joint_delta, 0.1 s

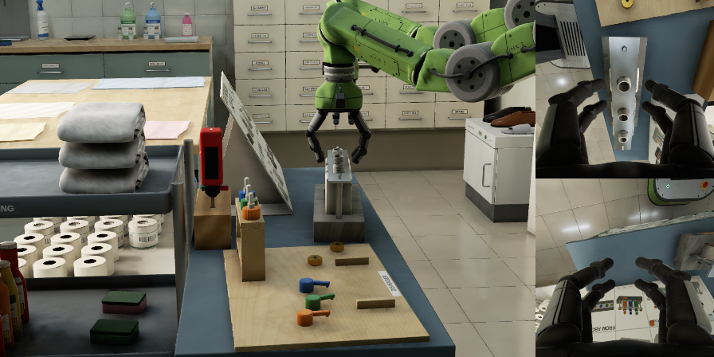R joints 34 -13 69 52 128 138 4, 432 -436 170, 0 0 -100, 0 100 0, 30, tips 18 -23 147, 18 23 147, -18 23 147, -18 -23 147. L joints -37 -2 54 57 128 138 -15, 442 -75 160, 0 -1 -100, 100 2 0, 53, tips 18 35 146, 18 -35 147, -18 -34 146, -18 35 146. Torso joints 788. Base. Camera 433 1471 519, 9 -96 -26, -100 -9 -1

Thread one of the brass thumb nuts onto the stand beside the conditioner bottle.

R500501499500500499500501t500499501i500501500m500500500r500499500 L572406557542483522412501t500500500i500500500m500500500r500500500 B500500500
